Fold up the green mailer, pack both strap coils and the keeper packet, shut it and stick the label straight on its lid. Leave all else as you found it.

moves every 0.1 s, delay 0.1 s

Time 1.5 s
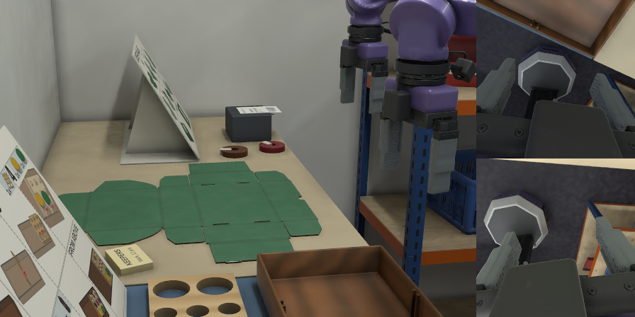C518 R559579575500600500460500592094e631494546 L556579461500600500461500592094e639515452

hold
R500497500 L500497500
R500490500e500491500 L500490500e500491500
R500481500e501482500 L500481500e500482500
R500471500e501474500 L500471500e500474500
R501467500e502471501 L501467500e500471500
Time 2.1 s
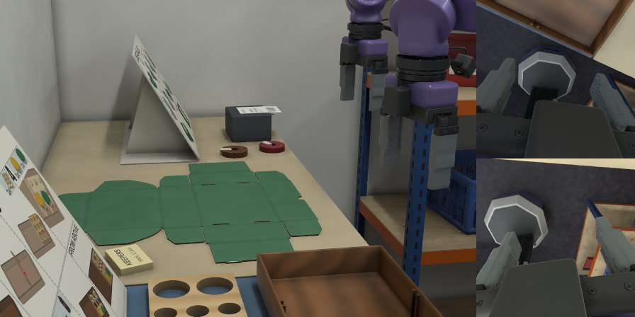C518 R558577575500600500460500592094e631492546 L556576461500600500461500592094e639514452

R501467500e502471501 L501467500e500471500
R500470500e501471500 L500470500e500471500
R500475500e498472499 L500475500e500472500
R500483500e497477499 L500483500e499477500
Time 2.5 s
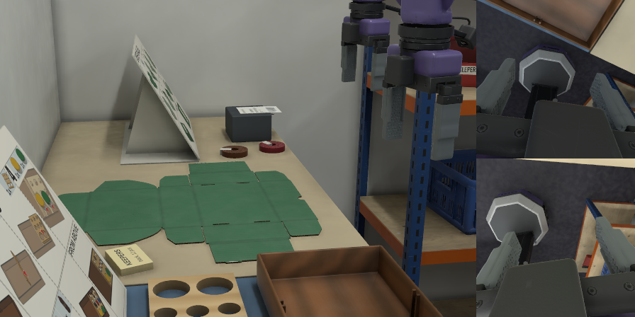C518 R559567575500600500460500592094e632483546 L556566461500600500460500592094e639505452

hold
hold
hold
hold
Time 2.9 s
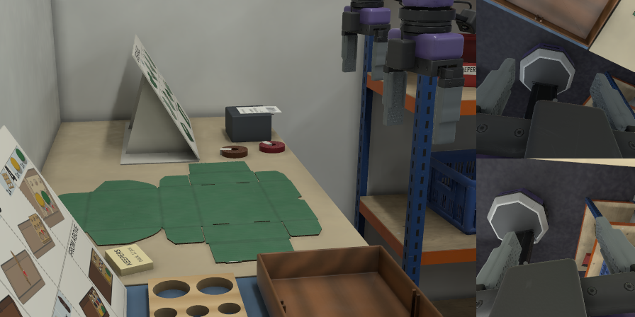C518 R559563575500600500460500592094e631477546 L556562461500600500461500592094e639499452

hold
L501502499
L503510496500499498500e498504493
L506524491500499496500e495510483
L510541486500498494500e492518471
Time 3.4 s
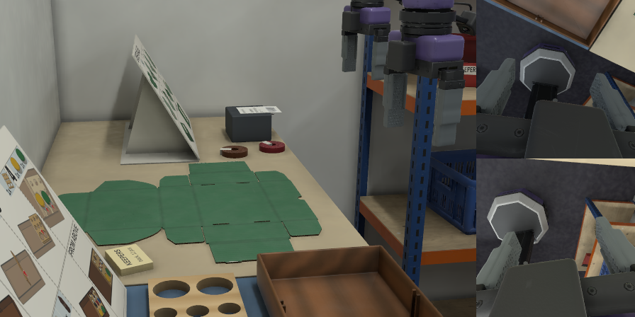C518 R559563575500600500460500592094e631477546 L556564461501600500460500592094e639499452

L514555482500498493500e491526460
L516565479500498493500e492535451
L517568479501498495500e495543444
L515566478501498498500e499548443
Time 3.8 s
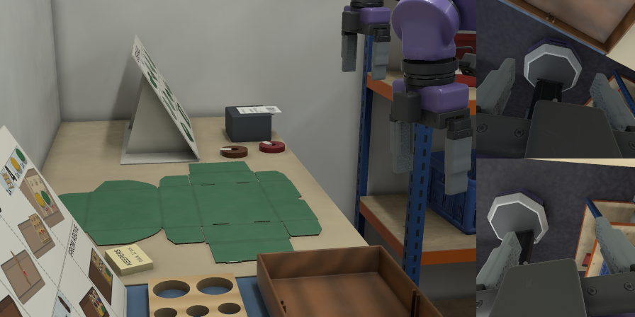C518 R559563575500600500460500592094e631477546 L560580455508600500458504591094e637506441

L512560477500497502500e504550444
L508551476500495506500e508548449
L504540476499494508500e512545455
L501529478499494508500e514537464
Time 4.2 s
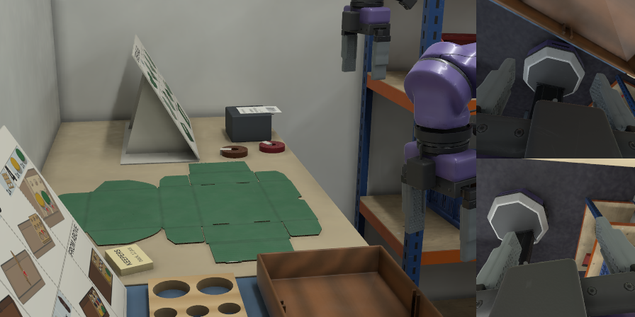C518 R559563575500600500460500592094e631477546 L564599448507600501455502589094e637521424

L500519483499495507500e511529474
L499511489e508516485
hold
hold
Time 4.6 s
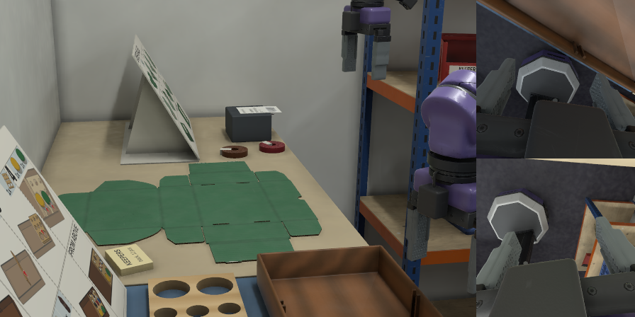C518 R559563575500600500460500592094e631477546 L564605443500600500451500587094e640531415

hold
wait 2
R500501499
R500505497501499498500
R501511493503497494500e491502501
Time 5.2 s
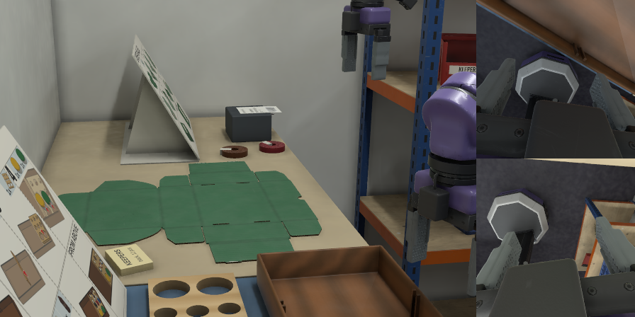C518 R559563575500600500460500592094e631477546 L564605443500600500450500587094e641531414

R503520488505494490500e484503502
R504529481507492486500e477505503
R505538475509489483500e470509503
R507544469511486480500e464513504
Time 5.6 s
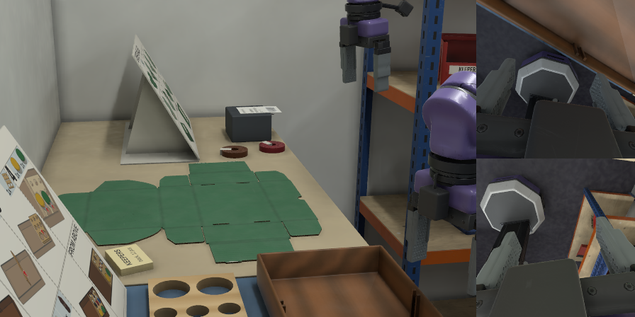C518 R559569571510599506455500589094e627478546 L564605443500600500451500587094e641531414

R508549463512483479500e459517505
R509553457512481480500e455521507
R509555451511479482500e452525508
R509555444510478485500e450530509
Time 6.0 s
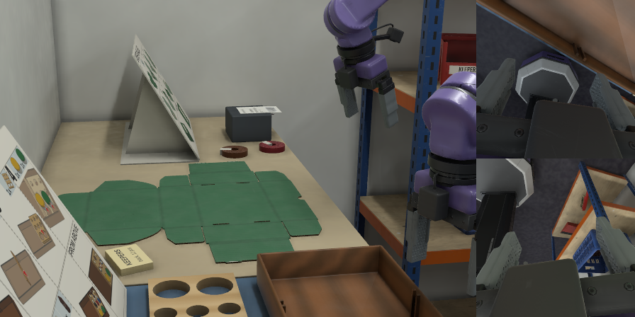C518 R562584560530593522440500580094e615483547 L564605443500600500451500587094e641531414

R507553437507478490500e450535511
R505549431503479495500e451539513
R501543425499482500500e453542516
R496535422494486504500e456545518
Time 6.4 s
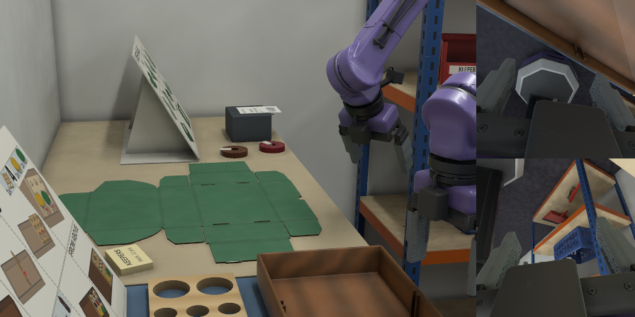C518 R564601540533587537423503563094e600493550 L564605443500600500451500587094e641531414

R490527421490492508500e460547520
R482518424487499512500e464548522
R474509431485505514500e469548524
R466501440484511516500e473546525
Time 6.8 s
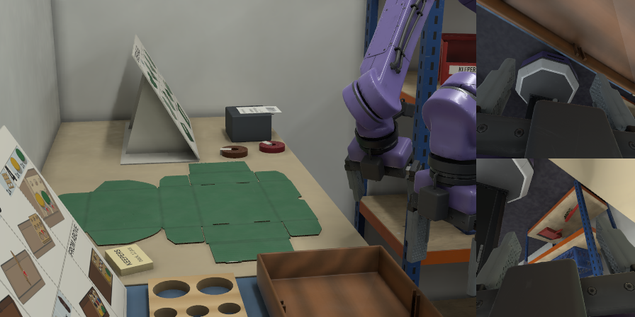C518 R561609516523592532417501556094e587508555 L564605443500600500451500587094e641531414

R459496452484516516500e478544526
R453492465484520515500e482541526
R451491478486522514500e486537525
R451491489488523512500e490532523
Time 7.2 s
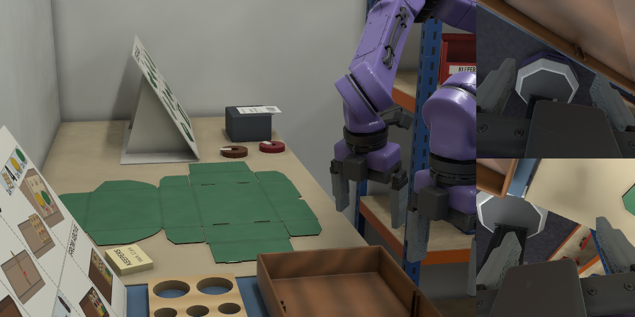C518 R549609501512598514427499568094e579522562 L564605443500600500451500587094e641531414

R455492497490522510500e493527521
R461493503492519509500e494523517
R469495505494515507500e496518514
R479496505497510505500e498511509
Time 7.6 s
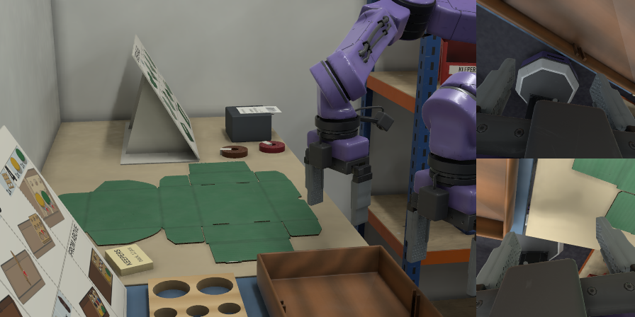C518 R535606500503600502445500583094e576531568 L564605443500600500451500587094e641531414

R488498503
R495499502499503501500
hold
hold
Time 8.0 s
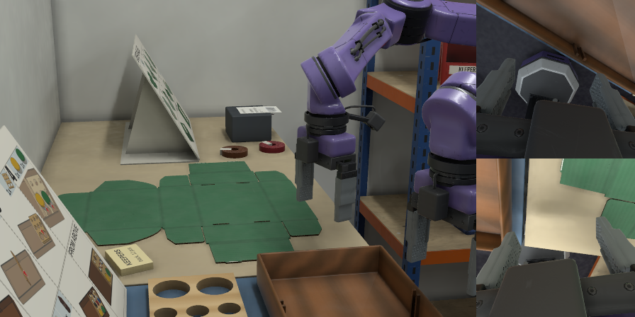C518 R531606501500600500451500587094e576534570 L564605443500600500451500587094e641531414

hold
B499500498
B496500491
B490500478
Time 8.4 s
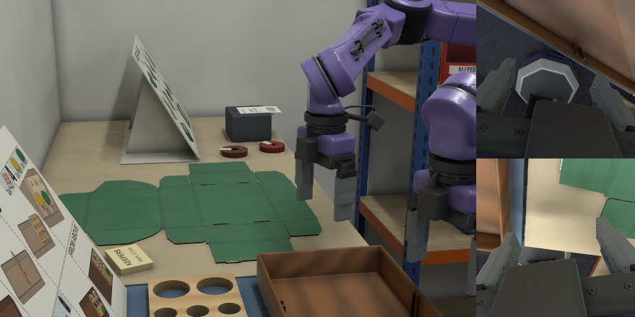C518 R531606502500600500451500587094e576534571 L564606443500600500451500587094e641531414

L501499502 B483501464
R501498503 B477501452
R502498504 L501498504 B473501442
B469502434
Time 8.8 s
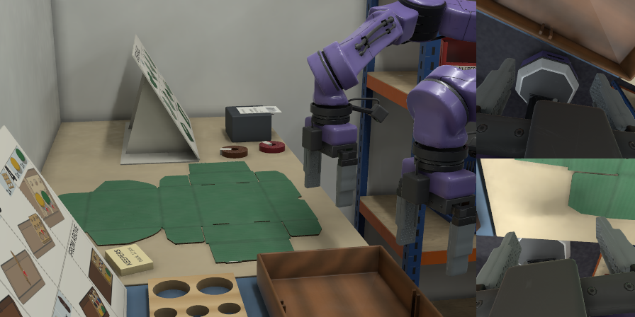C518 R536606521500600500461500592094e586534583 L563606460500600500460500592094e637531421

R501500501 B466502426
L501500501500501500500 B463503422
R501499501 L501499501 B462503420
R501499501 B462503419
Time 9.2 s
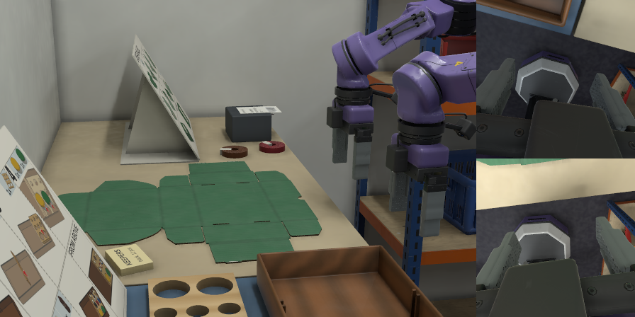C518 R553606558500600500481500598094e613534607 L566606493500600500481500598094e630531438

B463503423
B465502427
B468502434
B473502442
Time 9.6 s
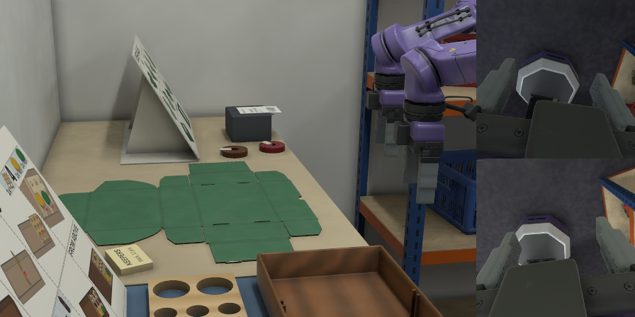C518 R579605591500600500503500600094e649534626 L577605524500600500503500600094e627531458

R499500499 B478501452
L499500499 B483501466
R498501498 B489501478
R498500497 L499501497
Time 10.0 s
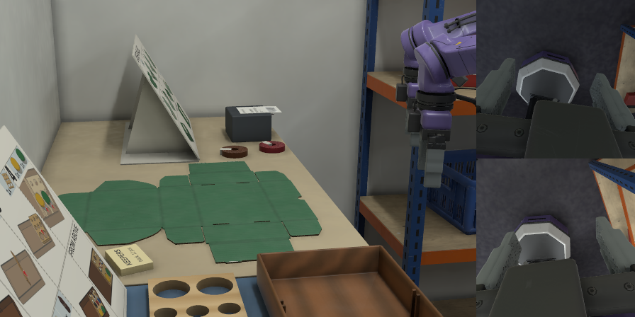C518 R597605608500600500516500599094e673534634 L586605541500600500516500599094e628531470

R498500497 L499501497500499500500 B504500500
B513500505
B522501508
B531501511
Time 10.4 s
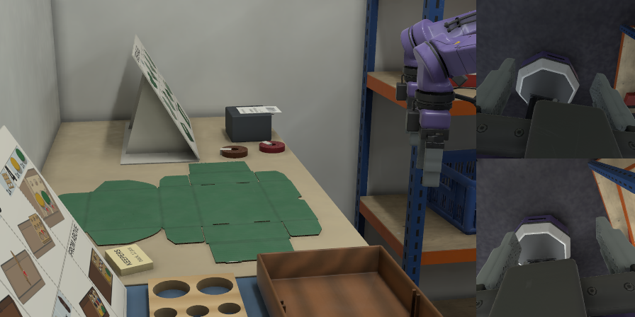C518 R594605607500600500515500599094e673534634 L584605541500600500515500599094e626531471

B540501513
B548501514
B555501519
B560501522
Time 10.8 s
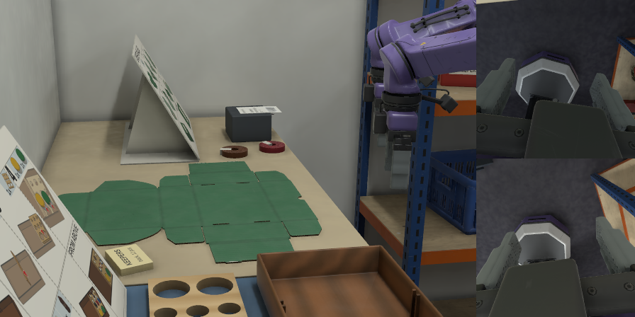C518 R574605605500600500511500599094e653534635 L567605538500600500510500599094e614531470

R498501499 B565502526
B569502528
B572502528
B573502527
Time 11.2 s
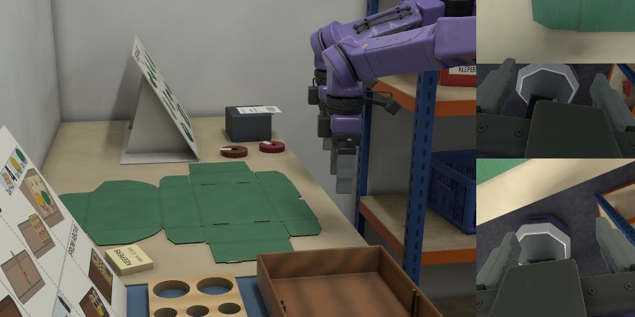C518 R541605599500600500503500600094e620534635 L540605532500600500503500600094e593531468

B573502528
B571502527
B568502527
B564502526
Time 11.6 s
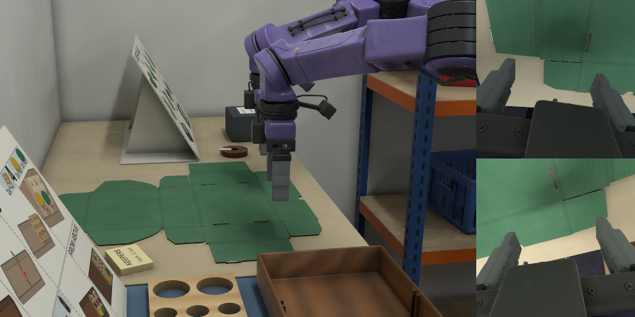C518 R507606590500600500495500600094e583534632 L510606523500600500495500600094e569531464

L501499499 B560501523
B554501520
B546501518
R502499501 L501499501 B538501516
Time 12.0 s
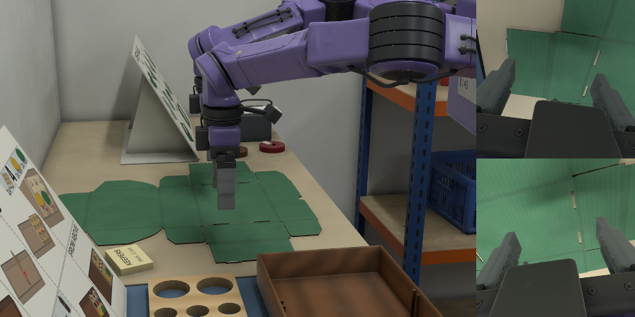C518 R480606580500600500489500599094e551534627 L488606514500600500488500599094e549531458

B530500511
B521500507
B511500504
hold
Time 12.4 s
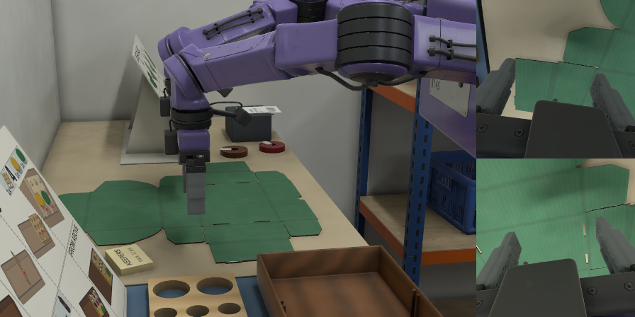C518 R468606576500600500486500599094e535534624 L477606510500600500486500599094e539531455

hold
hold
hold
hold
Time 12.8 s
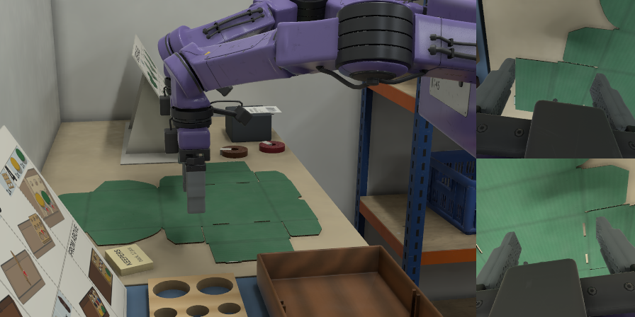C518 R468605576500600500486500599094e534534624 L478605510500600500485500599094e538531455

hold
hold
hold
R499514500500500500460 L500513500500500500460
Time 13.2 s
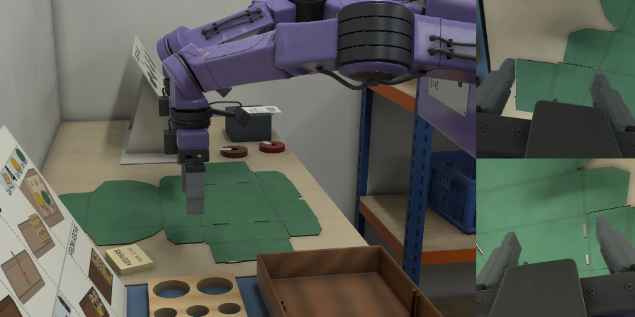C518 R468605576500600500486500599094e534534624 L477605509500600500485500599094e538531455

R497529500500499500460 L498527500500500500460
R495542500500499500470 L497539500500499500460
R495546500 L496542500500499500460e496523506
R496541500 L497537500500499500460
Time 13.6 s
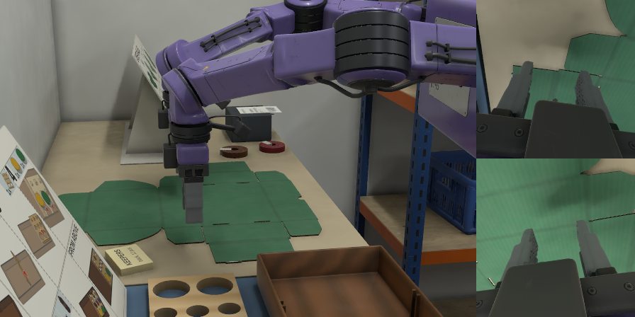C518 R467614575500600500485500599050e533537623 L477613509500600500485500599040e538534456

R499534500 L499530499500500500474
R500525500 L500521500
R500519500e499512498 L501515500e499506502
Re500509499 Le500506500
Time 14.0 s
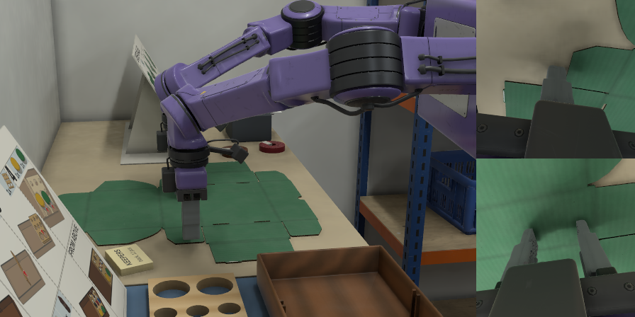C518 R466624576500600500485500599050e532542620 L476622509500600500484500599000e537540458

R500506499
L500501500
hold
hold
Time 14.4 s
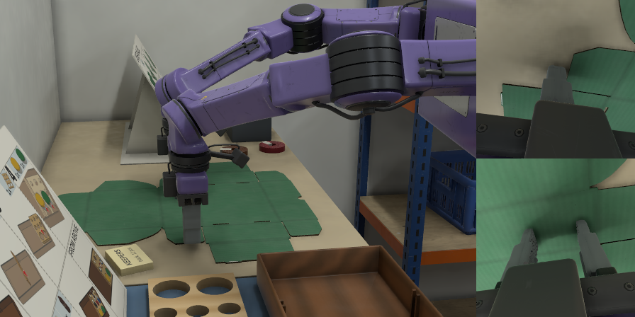C518 R466626575500600500485500599050e532544620 L477624509500600500485500599000e537541458

R500504500 L498503500
L498506499
R500505500 L498510501
L498511503
L497509507
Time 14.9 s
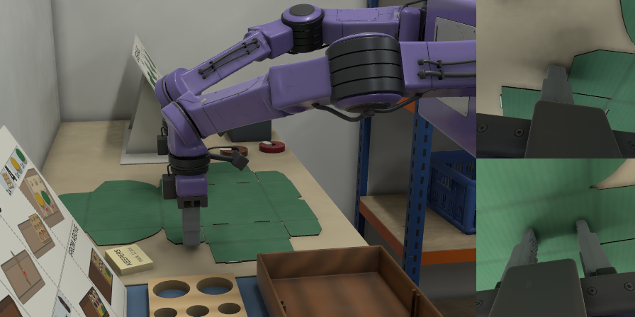C518 R466626575500600500485500599050e532545620 L476625509500600500485500599000e536542458

L497505510
hold
L498502508
L498498505
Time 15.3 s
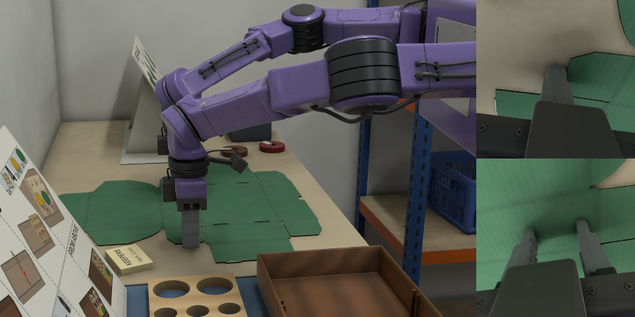C518 R466626575500600500485500599050e532545619 L476627511500600499485501599000e536543461

R500505500 L498493505
L498486506
L498480508
L498477509
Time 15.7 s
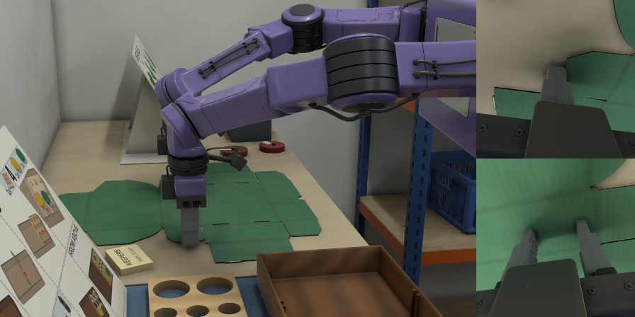C518 R466626576500600500485500599050e532545620 L476625511500600499484501599000e536542461

L498477511
L498478514
L498480515e500493505
L499485508
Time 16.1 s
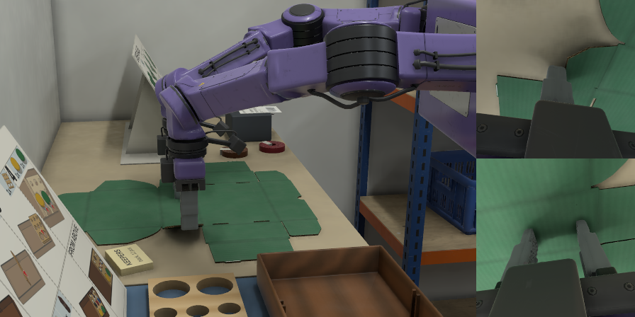C518 R466626576500600500485500599050e532545620 L475618514500600499484501599000e536538462

L500493498
L501507487
R500505500 L501520480
L502532483
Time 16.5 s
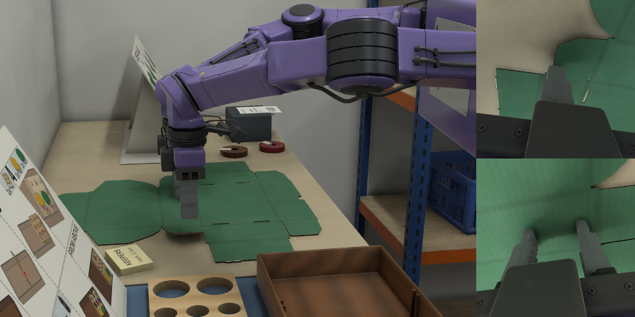C518 R466626576500600500485500599050e532544620 L475615514500600500485500599000e536537462

L501537490e500519496
L500529501
L498517507
L498501510
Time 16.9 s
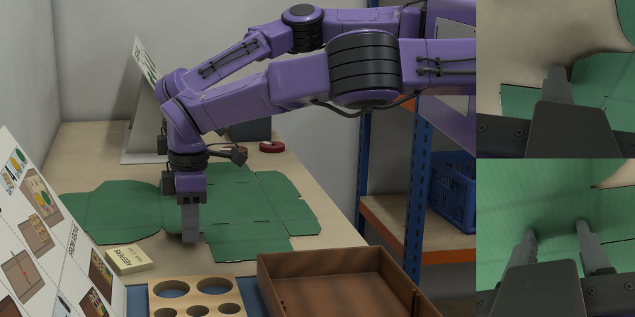C518 R466626576500600500485500599050e532544620 L476625510500600500485500599000e536542460

L498489509
L497481510
L497476514
L496474520
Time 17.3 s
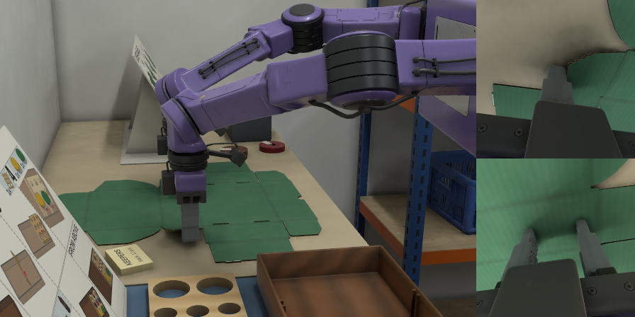C518 R466626576500600500485500599050e532544620 L476623513500600500485500599000e536541462

L495474526e498492517
L494478533
L493483540
L492492548
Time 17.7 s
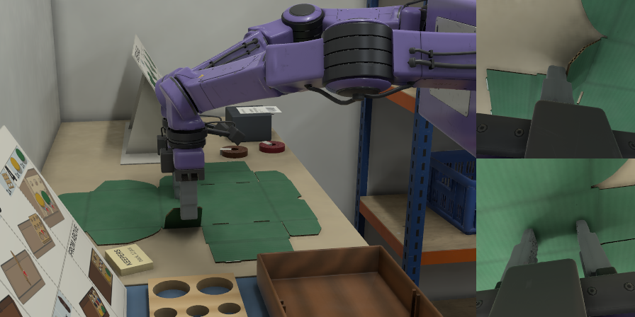C518 R466626576500600500485500599050e532545620 L475615519500600500485500599000e535538466

L491501553
L491516552
L492528546
L494533533
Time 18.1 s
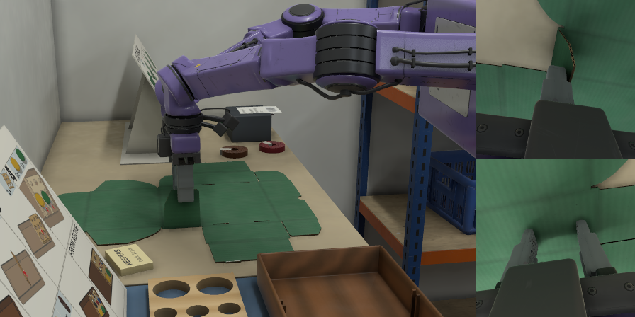C518 R466626576500600500485500599050e532545620 L472614534501600500485500599000e534541482

L496531521
L498521510
hold
L499505501
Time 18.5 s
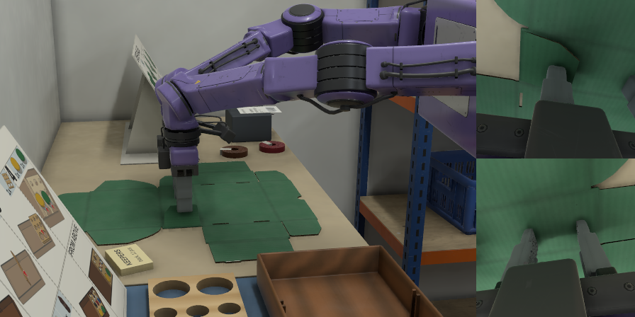C518 R466626576500600500485500599050e532545620 L471623543501600500484500599000e537549495

L499501501
L499491502
L498478504e499490496
L498464506e499484497
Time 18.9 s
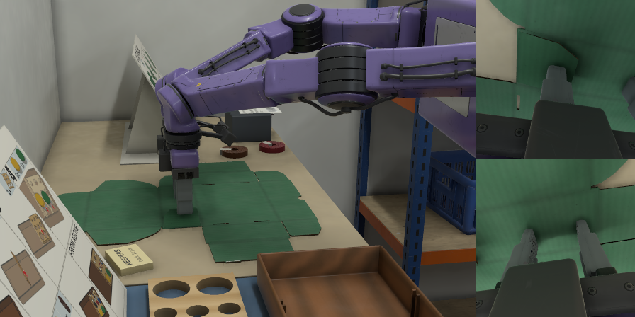C518 R466626576500600500485500599050e532545620 L471624543500600500484500599000e537549496

R500502502 L497457508
R497488516 L498464509
R494475535500500500460 L499481507
R490474556500500500460 L499507503
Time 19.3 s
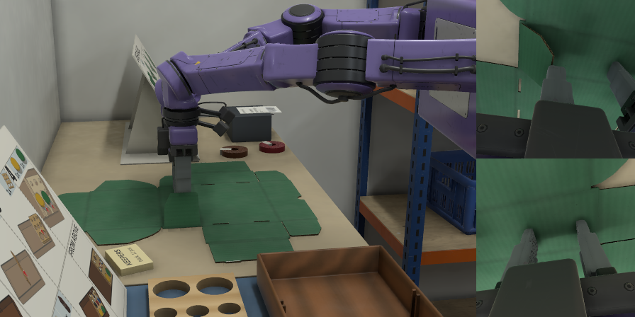C518 R466626576500600500485500599050e532544620 L470612545500600500485500599000e537544496

R490484570500500500460e513497534 L500528499
R489497577500500500488 L501540496
R488506577 L501541494
R491514557 L500532496
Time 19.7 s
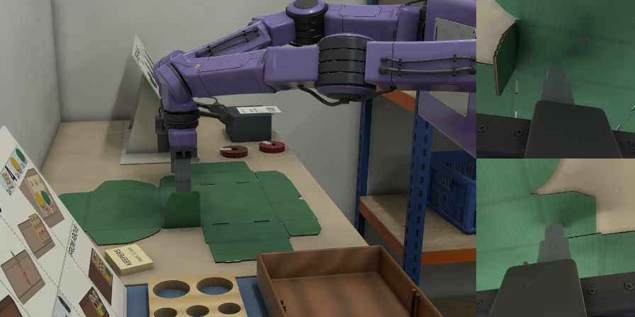C518 R463620595500600500485500599000e536542630 L470617546500600500485500599000e537547498

R495518534 L500523497
R499516513 L501515499
L501511499
L500508500
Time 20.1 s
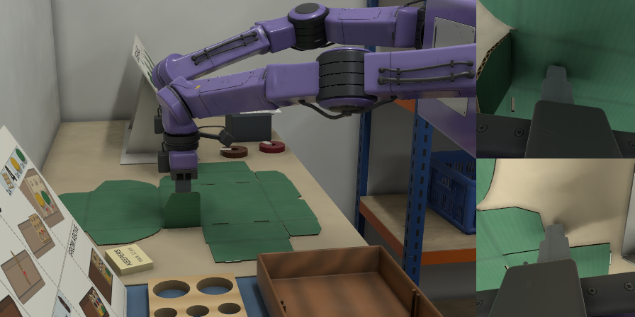C518 R461624609500600500485500599000e537545633 L470625545500600500485500599000e538552499

L500506500
L500506500500500500500
hold
hold
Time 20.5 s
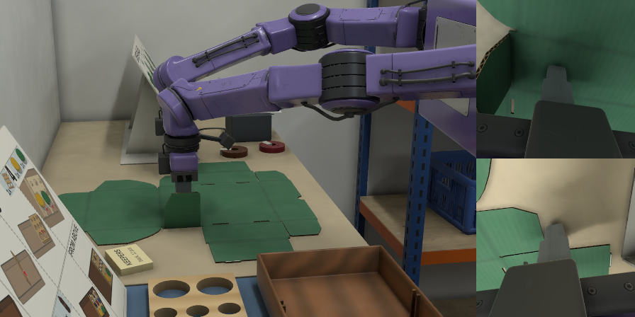C518 R461625610500600500485500599000e537545633 L470626545500600500485500599000e539552500

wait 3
R498501500
hold
R498502501
hold
hold
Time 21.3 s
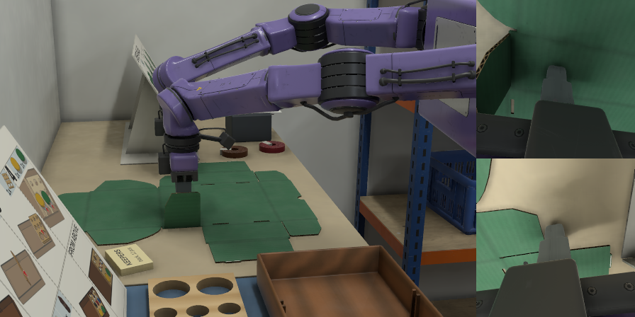C518 R461625610500600500485500599000e537545633 L470626545500600500485500599000e538552499

hold
R498501500
R498502500
R498505499
R499508497
R500508493
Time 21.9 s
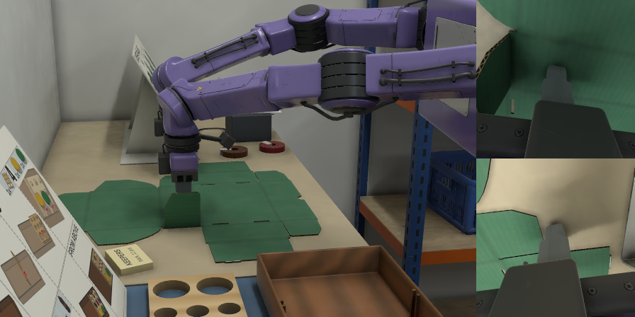C518 R460626610500600500485500599000e537546632 L470626545500600500485500599000e538552499

R500505491
R500503491
R500502493
R500498496
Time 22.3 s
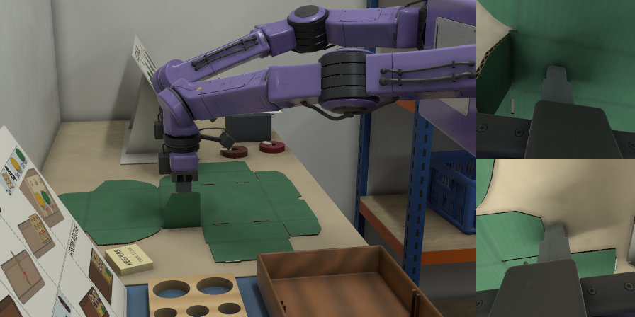C518 R461627608499600500485500599000e537546631 L470626545499600500485500599000e538552499

R499493497
R500486495e503496505
R500481493e503493505
R500478491
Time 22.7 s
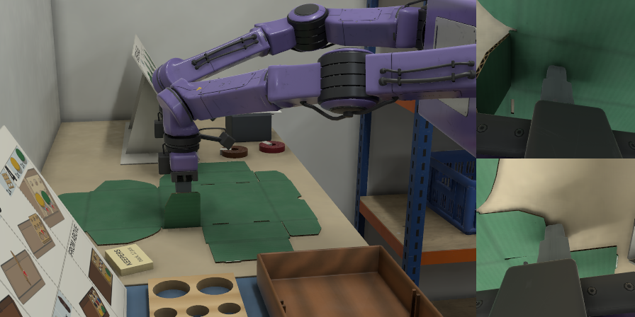C518 R461625608499600501485499599000e537545632 L470626545500600500485500599000e538552499

R500477489
R501478486
R501481485
R500486493
